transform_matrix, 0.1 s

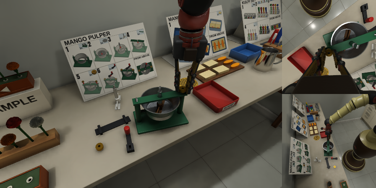R 614 -113 155, 0 0 -100, 47 88 0, 25. Base. Camera 256 168 506, 72 -24 -65, -37 -93 -7
matrix: -0.882 0.471 0.004 0.614 0.471 0.882 0.003 -0.113 -0.002 0.005 -1.000 0.155; gripper: 0.025
base: 0.000 0.000 0.000

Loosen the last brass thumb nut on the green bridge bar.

matrix: -0.903 0.430 0.003 0.613 0.430 0.903 -0.004 -0.113 -0.004 -0.002 -1.000 0.154; gripper: 0.040
